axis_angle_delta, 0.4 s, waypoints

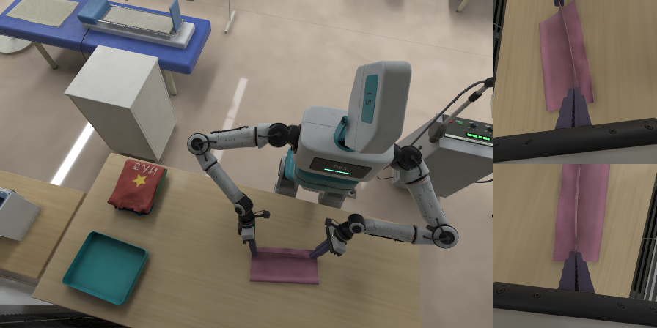R 439 -243 818, 51 31 -80, 82 10 56, 2. L 398 14 817, 43 -42 -80, -90 -11 -43, 2. Base. Camera 664 -266 2100, -45 -7 -89, -20 98 2

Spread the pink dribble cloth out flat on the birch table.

right position: -0.8 -0.1 -0.8; rotation: -0.23 -0.97 0.05 0.7; gripper: 0.0
left position: -0.8 -0.1 -0.8; gripper: 0.0
